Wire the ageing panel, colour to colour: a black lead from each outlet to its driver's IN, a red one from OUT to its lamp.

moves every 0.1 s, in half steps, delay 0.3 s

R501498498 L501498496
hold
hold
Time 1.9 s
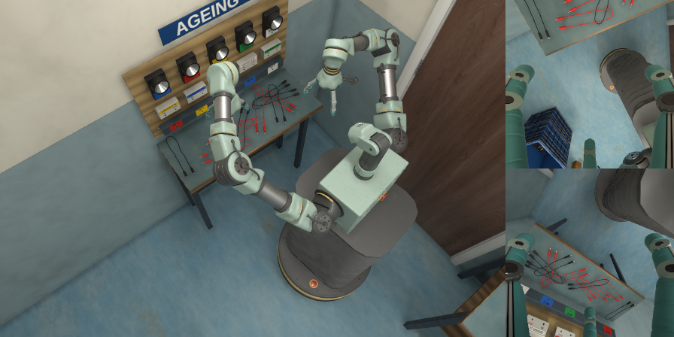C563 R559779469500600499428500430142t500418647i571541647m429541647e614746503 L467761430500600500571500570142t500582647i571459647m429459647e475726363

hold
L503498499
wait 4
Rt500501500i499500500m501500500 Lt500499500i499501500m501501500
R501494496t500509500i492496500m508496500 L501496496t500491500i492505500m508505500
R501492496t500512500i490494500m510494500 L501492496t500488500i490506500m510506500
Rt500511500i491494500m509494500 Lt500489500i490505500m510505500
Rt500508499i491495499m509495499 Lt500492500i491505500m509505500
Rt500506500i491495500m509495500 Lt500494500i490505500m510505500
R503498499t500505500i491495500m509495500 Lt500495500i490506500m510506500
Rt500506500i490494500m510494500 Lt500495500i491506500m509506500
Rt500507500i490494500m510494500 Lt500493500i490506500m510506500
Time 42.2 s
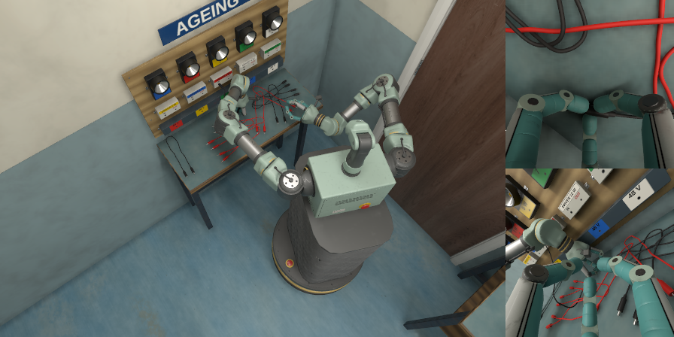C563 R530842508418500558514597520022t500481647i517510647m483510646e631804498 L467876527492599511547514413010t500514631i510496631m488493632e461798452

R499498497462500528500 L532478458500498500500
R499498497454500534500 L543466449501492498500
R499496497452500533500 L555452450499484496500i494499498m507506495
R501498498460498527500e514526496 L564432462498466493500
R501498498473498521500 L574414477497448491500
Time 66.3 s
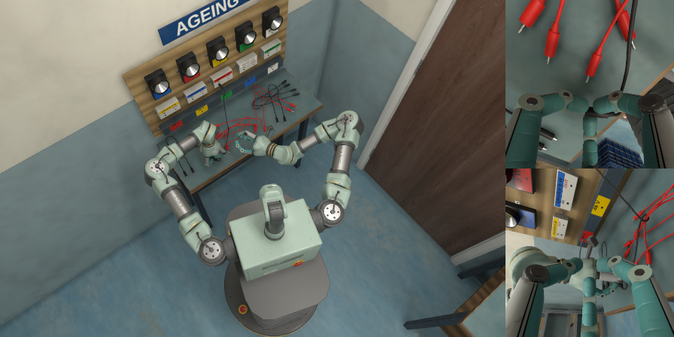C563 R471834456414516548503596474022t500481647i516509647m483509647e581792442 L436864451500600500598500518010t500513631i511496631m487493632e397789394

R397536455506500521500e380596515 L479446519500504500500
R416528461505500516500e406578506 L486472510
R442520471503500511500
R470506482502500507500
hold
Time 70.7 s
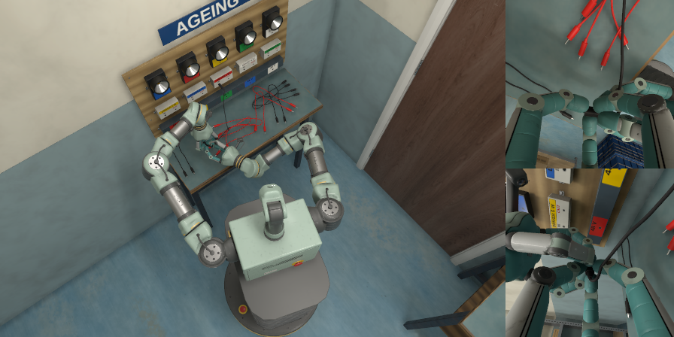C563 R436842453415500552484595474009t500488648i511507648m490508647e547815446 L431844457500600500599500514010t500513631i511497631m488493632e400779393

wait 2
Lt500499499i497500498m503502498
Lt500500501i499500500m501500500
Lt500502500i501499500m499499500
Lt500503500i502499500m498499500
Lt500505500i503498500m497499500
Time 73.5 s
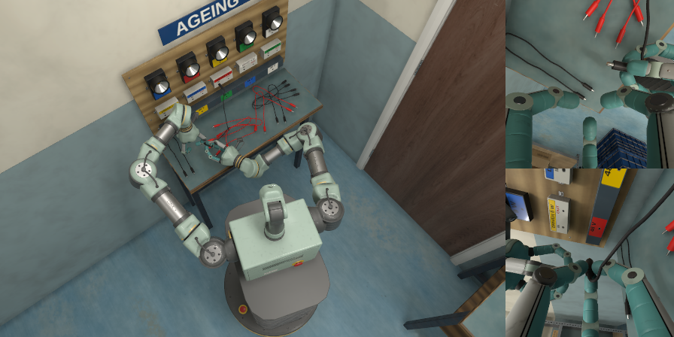C563 R434843454416500554485596475007t500489647i509506647m491507646e543816445 L413837447500600500599500514030t500523633i520489633m480489632e386775378

R388522549526544477500e340524437 L414560427
R393520552521538479500e352520430 L436546444
R414512555516530484500e378512434 L462526467
R436506551509518490500 L484510484
R459502544506510495500
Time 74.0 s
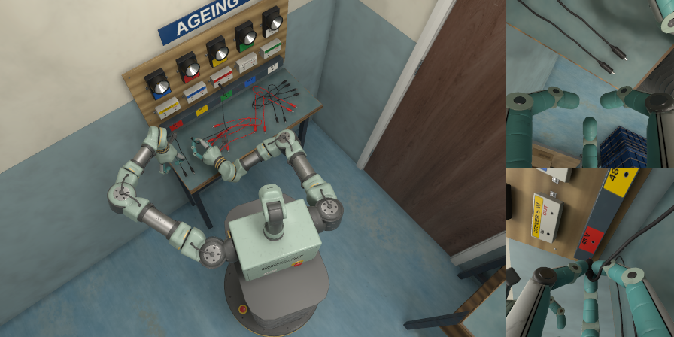C563 R415847463433501574494600494007t500489647i509506647m491507646e514820435 L390851429500600500599500514030t500523633i520489633m480489632e371783360

R475496534 L503496499
R488496519
hold
hold
hold
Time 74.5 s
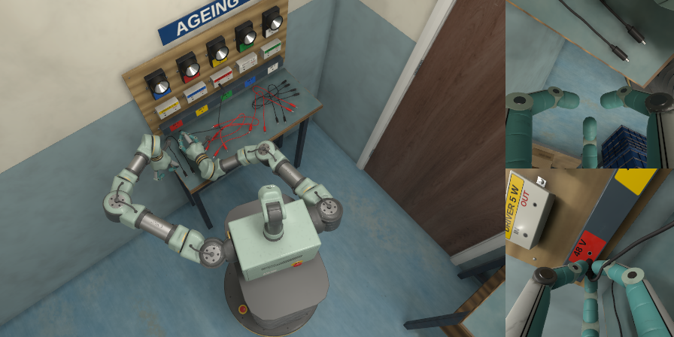C563 R403849473441499581500600501007t500489647i509506647m491507646e502821428 L386853427500600500599500514030t500523633i520489633m480489632e370784358

R503496499
hold
hold
L504494499
hold
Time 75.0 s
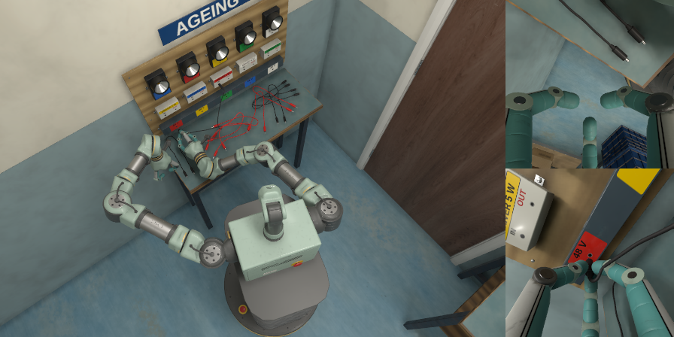C563 R402849474441500581500600500007t500489647i509506647m491507646e502821428 L386853427500600500599500514030t500523633i520489633m480489632e370784358

hold
hold
hold
Rt500516492i482489488m517488489
Rt500522487i475484481m524484481
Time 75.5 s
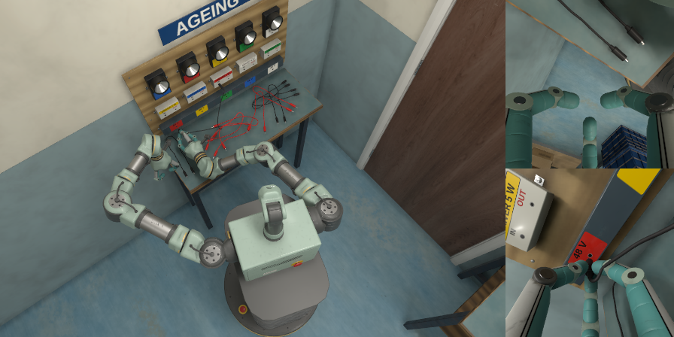C563 R402849474441500581500600500007t500489647i509506647m491507646e502821428 L386853427500600500599500514030t500523633i520489633m480489632e370784358

Ri474484480m525484481
Rt500522486
Rm524484481
hold
hold
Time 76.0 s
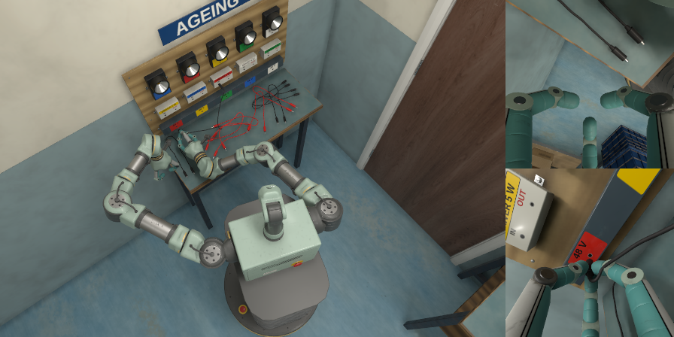C563 R402849474441500581500600500005t500490647i509506646m492507646e502821428 L386853427500600500599500514030t500523633i520489633m480489632e370784358

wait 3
R505498497
hold
hold
R503496499
hold
R500496500
R497496503498502499500
R493496508
R492494512499502497500
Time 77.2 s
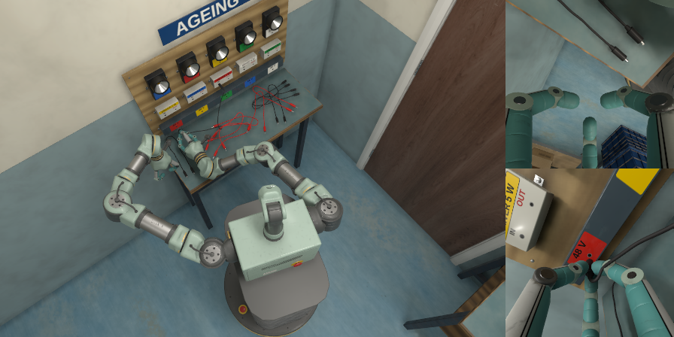C563 R402849474441500581500600500005t500490647i509506646m492507646e502821428 L386853427500600500599500514030t500523633i520489633m480489632e370784358

R491494514
R494496513
R493498515
R491500516
R487498521
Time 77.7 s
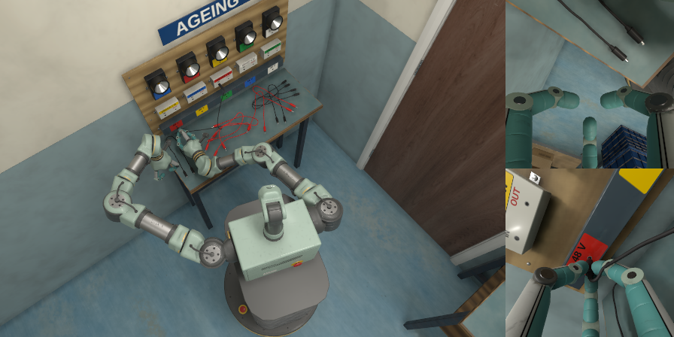C563 R400849477442501582501600500005t500490647i509506646m492507646e499820426 L386853427500600500599500514030t500523633i520489633m480489632e370784358

R485500527 L501498498
R487498527
R491500522
R498498512e495510494
R504496501e510510503
